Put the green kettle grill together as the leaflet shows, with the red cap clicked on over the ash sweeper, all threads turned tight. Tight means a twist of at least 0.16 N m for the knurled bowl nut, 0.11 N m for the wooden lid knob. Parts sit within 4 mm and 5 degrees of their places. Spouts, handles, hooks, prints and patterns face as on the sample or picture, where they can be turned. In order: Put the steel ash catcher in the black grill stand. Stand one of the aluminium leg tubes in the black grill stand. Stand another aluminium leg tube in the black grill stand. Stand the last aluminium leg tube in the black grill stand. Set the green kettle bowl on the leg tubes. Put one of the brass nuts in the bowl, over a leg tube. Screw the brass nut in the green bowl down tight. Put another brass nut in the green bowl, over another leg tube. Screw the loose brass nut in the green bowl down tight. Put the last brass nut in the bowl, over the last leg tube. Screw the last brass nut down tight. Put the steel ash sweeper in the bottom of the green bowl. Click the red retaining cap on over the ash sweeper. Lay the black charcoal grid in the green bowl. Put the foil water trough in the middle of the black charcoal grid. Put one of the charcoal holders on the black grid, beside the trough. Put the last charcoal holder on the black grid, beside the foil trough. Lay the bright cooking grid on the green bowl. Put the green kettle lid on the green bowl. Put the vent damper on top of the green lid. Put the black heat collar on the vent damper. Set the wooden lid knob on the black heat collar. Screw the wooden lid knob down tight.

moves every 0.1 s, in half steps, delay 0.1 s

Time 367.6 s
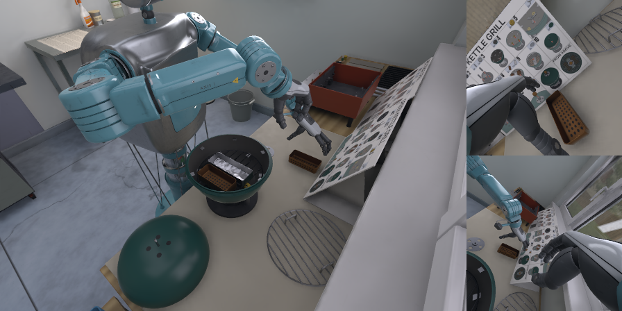C542 R533584378508599505583490555033t515523624i523571625m507571625e443548339 L565652426500600500421500561096t515530613i522377613m504377615e519605510

L498526490
L498534490
L498540490500502500500
L499544494
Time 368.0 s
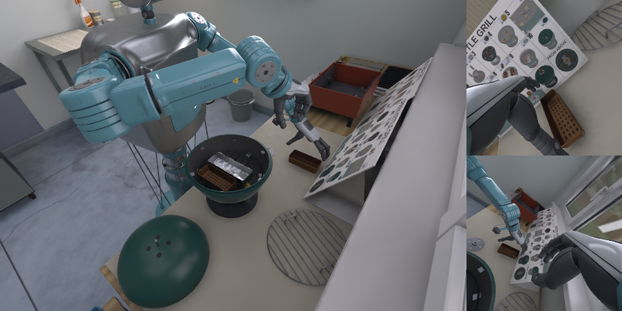C542 R533584378508599505583490555033t515523624i523571625m507571625e443548339 L564658425500600500421500562096t515530613i522377613m504377615e518607508

L499544496
L500536498
L500528500
L500516500
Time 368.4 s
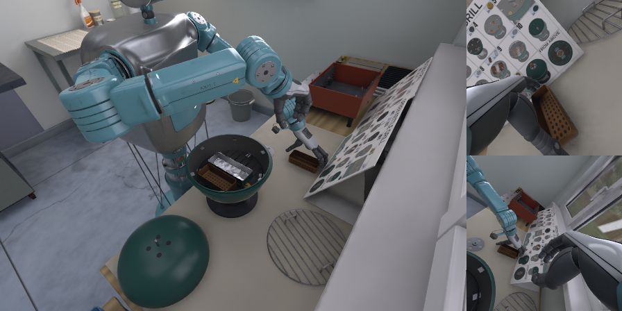C542 R533584378508599505583490555033t515523624i523571625m507571625e443548339 L564667424500600500422500562096t515530613i522377613m504377615e516610506

hold
hold
Lt500497502i500504503m500503503
Lt500495503i500506504m500505504
Li500506504m500506504
